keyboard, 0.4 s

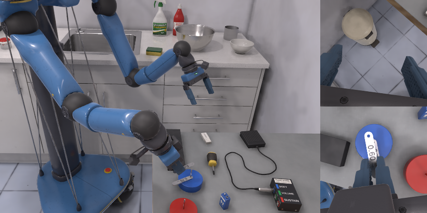R 77 605 631, 45 86 23, 45 1 -89, 12. L 206 599 1071, 45 85 -27, -78 22 -59, 94. Camera 1545, 2 52 85, 100 -4 0

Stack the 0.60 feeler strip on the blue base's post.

R> s1 q1 x12
